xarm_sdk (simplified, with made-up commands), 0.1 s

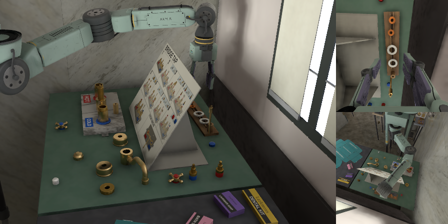R 861 100 904, 0 0 -100, 100 1 0, 51. Base. Camera 427 -1116 1456, 22 86 -46, 97 -24 2
arm.set_servo_cartesian([860.5, 100.2, 904.3, -179.8, 0.1, 90.5])
arm.set_gripper_position(362)
base.move(0.0, 0.0, 0.0)

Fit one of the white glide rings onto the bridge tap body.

arm.set_servo_cartesian([859.8, 100.4, 855.1, -179.9, 0.1, 90.5])
base.move(-0.1, 0.0, 0.0)
